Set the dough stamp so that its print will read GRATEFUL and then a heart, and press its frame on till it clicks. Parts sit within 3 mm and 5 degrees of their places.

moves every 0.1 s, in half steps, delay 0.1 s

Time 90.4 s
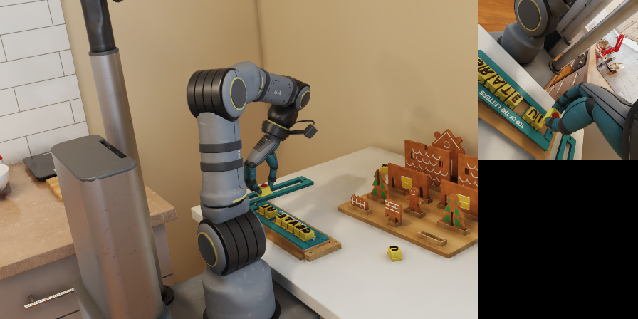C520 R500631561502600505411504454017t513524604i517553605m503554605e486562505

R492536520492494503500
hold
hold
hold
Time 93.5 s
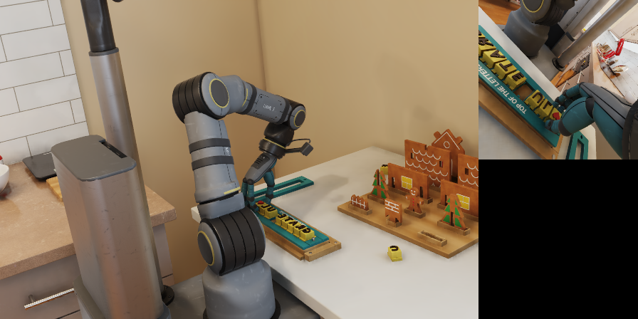C520 R498643565500600500413500450024t512521604i519557605m503558605e477567522

R513454515500522500500t501497500
R526444533503544500500
R542446556504568499500
R556458573506586498500
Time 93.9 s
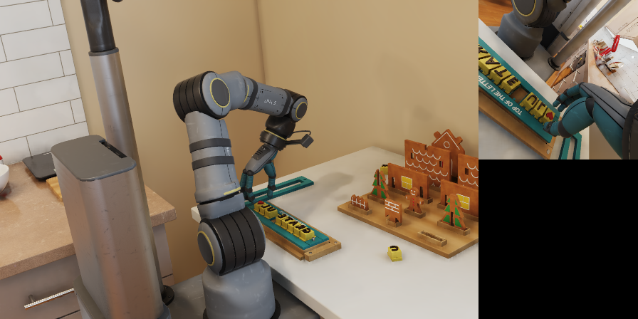C520 R499637567500600500409500458032t512517604i518561605m503562606e478567521

R562474579506598498500
R565486579509606499500e514508517
R563492573512608499500
R563494569514610500500
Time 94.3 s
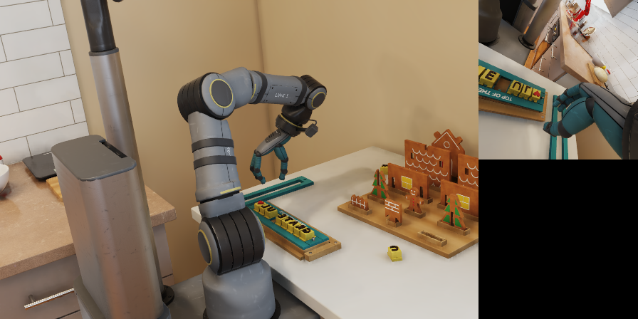C520 R507632579502600502400502504032t513517604i518561605m503562606e479569525

R561496562516610501500
R560498558516610501500
R559500554517610503500
R560500548518610505500
